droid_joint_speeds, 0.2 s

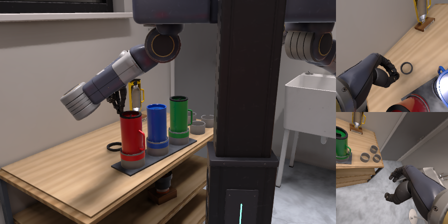R joints 53 67 -63 114 56 -91 29, 475 -184 361, 0 0 -100, 96 28 0, 43, tips 15 17 124, 24 76 125, 6 76 125, -10 40 66, -22 39 59. L joints 96 57 -91 116 29 -84 60, 397 421 230, -1 -5 -100, -70 -72 4, 6, tips 13 -35 124, 23 -57 126, 6 -54 123, -10 -43 56, -22 -42 51. Torso joints 669. Base. Camera -827 140 615, 95 6 -31, 6 -100 -1

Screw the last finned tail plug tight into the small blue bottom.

[-0.01, 0.02, 0.02, 0.00, 0.02, -0.01, 0.01, 0.55, 0.000, 0.000, 0.000, 0.000, 0.000, 0.000, 0.000, 0.000, 0.000, 0.000, 0.000, 0.000, 0.000, 0.000, 0.000, -0.51, 0.05, 0.08, 0.48, -0.11, -0.55, 0.41, 1.00, 0.000, 0.000, 0.000, 0.000, 0.000, 0.000, 0.000, 0.000, 0.000, 0.000, 0.000, 0.000, 0.000, 0.000, 0.000, -0.007, 0.000, 0.000, 0.00]
